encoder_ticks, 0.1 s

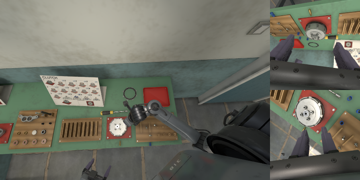R joints -16 4 -13 112 -58 -76 -113, 308 -65 1006, 16 26 -95, 12 -96 -24, 31. L joints -43 47 -8 124 -36 -25 19, 212 206 1013, 28 -49 -83, 85 52 -2, 94. Torso joints 697. Base. Head -39 69. Camera 203 -36 1804, 28 -23 -93, -64 -77 0
1864,2091,1895,3321,1388,1187,762,31,1560,2581,1960,3464,1642,1764,2261,94,697,0,0,2048,1599,2830

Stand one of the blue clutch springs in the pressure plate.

1839,2101,1897,3308,1493,1167,836,31,1560,2576,1956,3463,1644,1755,2264,94,697,0,0,2048,1599,2830
